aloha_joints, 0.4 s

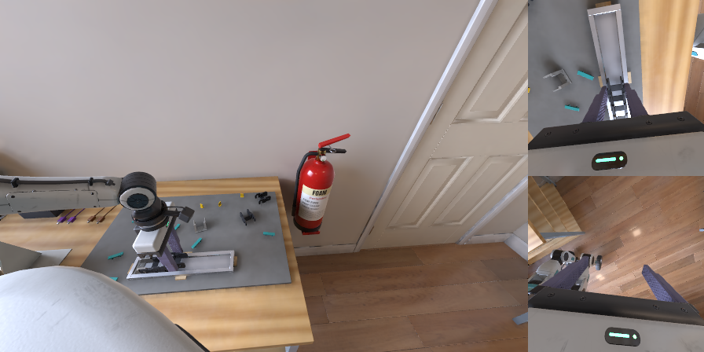R joints -10 109 28 117 -65 97 -145, 340 -378 294, 0 0 -100, 0 -100 0, 128. L joints 79 102 -102 133 76 -72 -21, 253 408 50, 0 0 -100, -81 -58 0, 39. Torso joints 336. Base. Head 31 37. Camera 144 45 560, 68 42 -60, 52 -85 0
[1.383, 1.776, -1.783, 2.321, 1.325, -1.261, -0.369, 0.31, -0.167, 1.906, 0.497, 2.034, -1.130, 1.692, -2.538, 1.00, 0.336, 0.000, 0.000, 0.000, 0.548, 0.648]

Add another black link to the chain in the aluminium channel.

[1.374, 1.777, -1.794, 2.318, 1.314, -1.239, -0.369, 0.23, -0.168, 1.908, 0.498, 2.033, -1.129, 1.692, -2.538, 1.00, 0.336, 0.000, 0.000, 0.000, 0.547, 0.648]
